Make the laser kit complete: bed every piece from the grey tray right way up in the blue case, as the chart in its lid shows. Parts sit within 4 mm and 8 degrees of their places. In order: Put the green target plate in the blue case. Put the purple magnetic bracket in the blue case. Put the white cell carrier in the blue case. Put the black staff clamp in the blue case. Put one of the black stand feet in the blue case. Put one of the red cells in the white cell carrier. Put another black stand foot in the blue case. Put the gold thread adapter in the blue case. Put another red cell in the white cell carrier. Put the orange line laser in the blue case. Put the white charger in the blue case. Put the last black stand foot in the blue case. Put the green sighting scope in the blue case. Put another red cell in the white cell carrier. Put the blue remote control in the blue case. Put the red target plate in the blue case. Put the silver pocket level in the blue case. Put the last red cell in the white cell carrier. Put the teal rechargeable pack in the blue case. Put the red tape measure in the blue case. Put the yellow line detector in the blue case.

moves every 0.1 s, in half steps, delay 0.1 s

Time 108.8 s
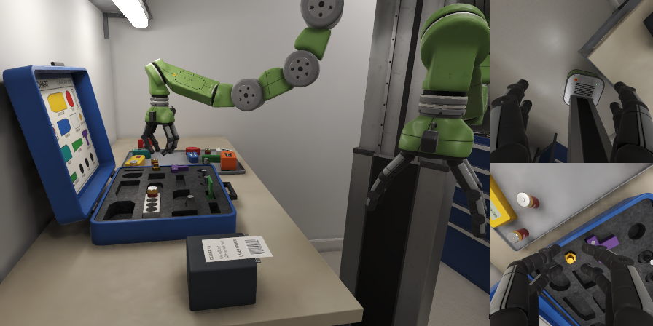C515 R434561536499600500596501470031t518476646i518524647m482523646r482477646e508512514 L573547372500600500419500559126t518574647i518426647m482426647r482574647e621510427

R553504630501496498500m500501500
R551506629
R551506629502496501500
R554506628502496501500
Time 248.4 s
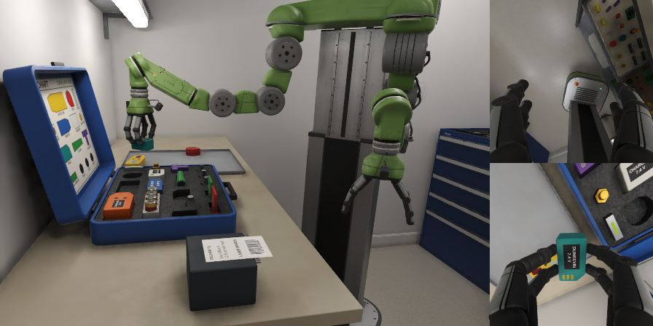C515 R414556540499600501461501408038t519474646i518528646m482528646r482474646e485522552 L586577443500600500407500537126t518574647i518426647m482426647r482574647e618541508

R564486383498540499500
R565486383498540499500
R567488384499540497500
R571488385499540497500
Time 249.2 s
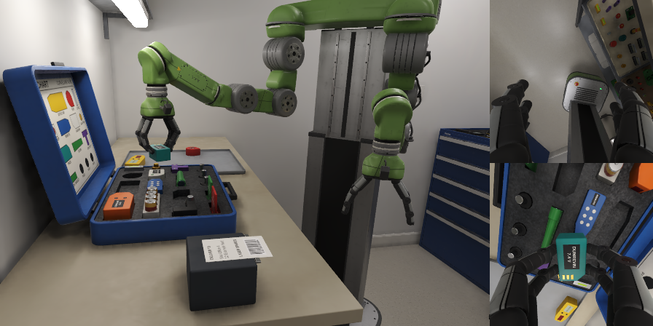C515 R443552489500600501414500448038t519474646i518528646m482528646r482474646e500517534 L586577443500600500407500537126t518574647i518426647m482426647r482574647e618541508

R578494401498540499500
R572500413498536499500
R559514432498528499500e521496471
R541534451498520499500e515510482
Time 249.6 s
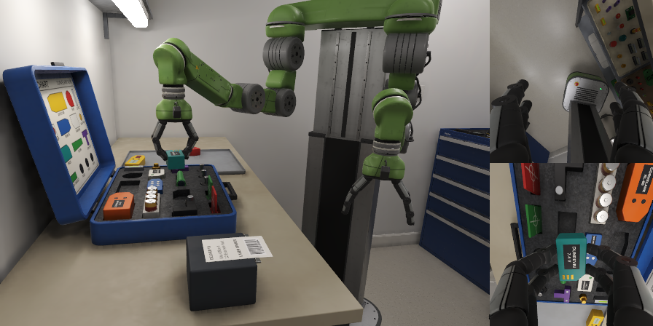C515 R459553470500600501404500473038t519474646i518528646m482528646r482474646e505516525 L586577443500600500407500537126t518574647i518426647m482426647r482574647e618541508

R525546473498512499500
R512552491
R502544501
R499532504
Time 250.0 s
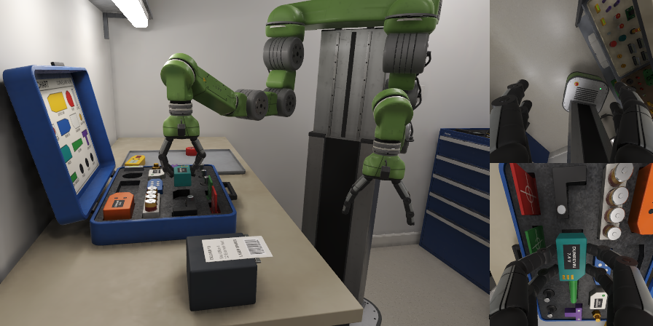C515 R462563466501600501402501478038t519474646i518528646m482528646r482474646e507523524 L586577443500600500407500537126t518574647i518426647m482426647r482574647e619541508

R501516504
R501504503
R502498501
hold
hold
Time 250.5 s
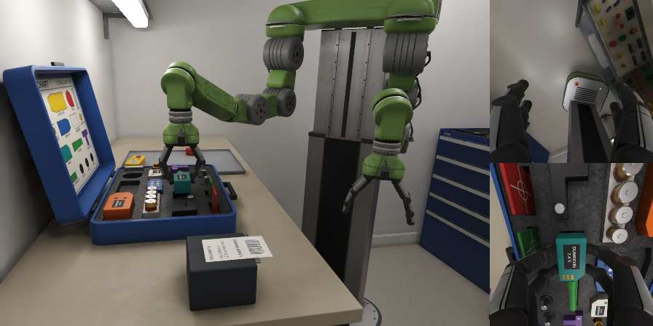C515 R462566466501600500402501478038t519474646i518528646m482528646r482474646e507525524 L586577443500600500407500537126t518574647i518426647m482426647r482574647e618541508

hold
hold
R501498503
R499498504
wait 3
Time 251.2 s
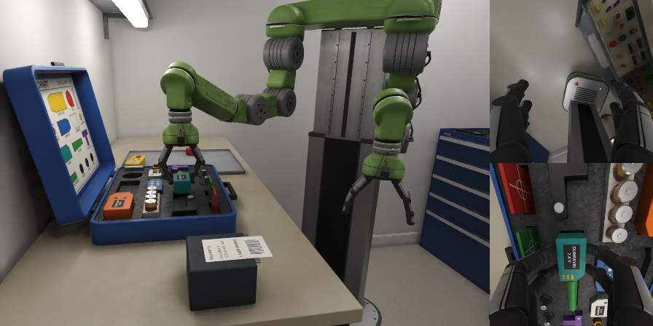C515 R461566466501600500402501478038t519474646i518528646m482528646r482474646e507525525 L586577443500600500407500537126t518574647i518426647m482426647r482574647e618541508

R499504502
R499510504
R499512504
R499508502
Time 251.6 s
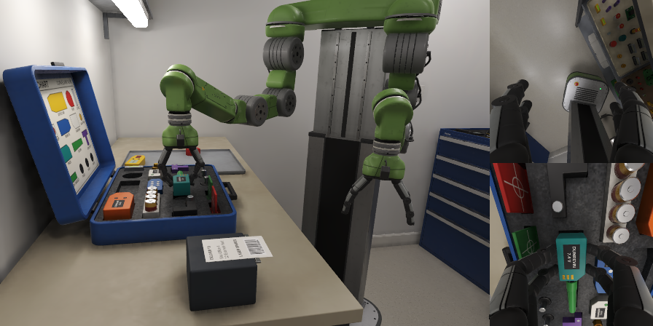C515 R461568467501600500402501478038t519474646i518528646m482528646r482474646e506526525 L586577443500600500407500537126t518574647i518426647m482426647r482574647e618541508

hold
hold
hold
R504500501
R504502499
